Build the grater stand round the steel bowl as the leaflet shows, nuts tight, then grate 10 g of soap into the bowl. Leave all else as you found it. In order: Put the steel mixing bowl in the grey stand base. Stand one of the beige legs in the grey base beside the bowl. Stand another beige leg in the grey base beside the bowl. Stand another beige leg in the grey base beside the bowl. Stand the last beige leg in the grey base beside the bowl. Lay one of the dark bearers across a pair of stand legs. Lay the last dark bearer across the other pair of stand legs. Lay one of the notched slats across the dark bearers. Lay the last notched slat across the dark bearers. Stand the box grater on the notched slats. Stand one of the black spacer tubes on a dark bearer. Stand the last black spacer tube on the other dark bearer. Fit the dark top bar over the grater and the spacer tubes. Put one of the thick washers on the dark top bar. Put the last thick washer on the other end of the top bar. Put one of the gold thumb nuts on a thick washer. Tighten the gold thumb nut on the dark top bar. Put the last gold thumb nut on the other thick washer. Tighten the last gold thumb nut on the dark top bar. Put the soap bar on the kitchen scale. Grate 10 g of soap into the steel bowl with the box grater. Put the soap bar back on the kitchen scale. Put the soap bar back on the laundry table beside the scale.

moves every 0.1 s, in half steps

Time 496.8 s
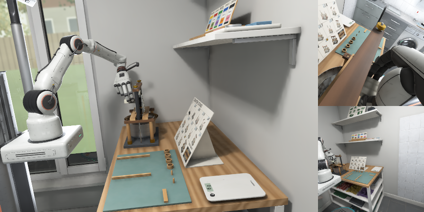C512 R450570635518598500501499400044t519535676i532599678m508600678r485561579l469559572e385482581

R502578495
R505526497
R511414499
R507468496
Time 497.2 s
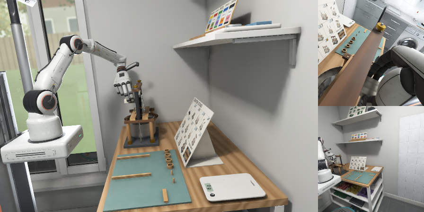C512 R450569635518598500501499400044t519535676i532599678m508600678r485561579l469559572e384482581

R502580495
R506530499
R511414499
R507466496
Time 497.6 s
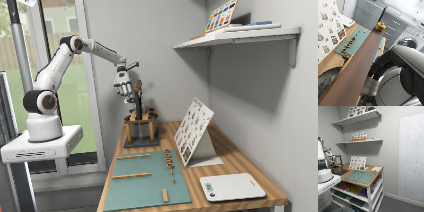C512 R450569635518598500501499400044t519535676i532599678m508600678r485561579l469559572e385482581

R502578495
R506528499
R511416499
R507466496
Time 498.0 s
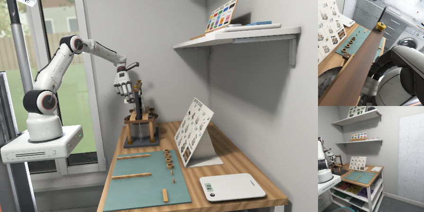C512 R450570635518598500501499400044t519535676i532599678m508600678r485561579l469559572e385482581

R502578495
R505526497
R511414499
R507468496
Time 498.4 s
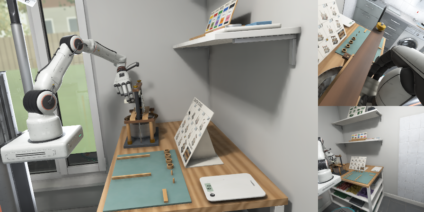C512 R450569635518598500501499400044t519535676i532599678m508600678r485561579l469559572e385482581

R503578496
R503530498
R511418499
R507468496
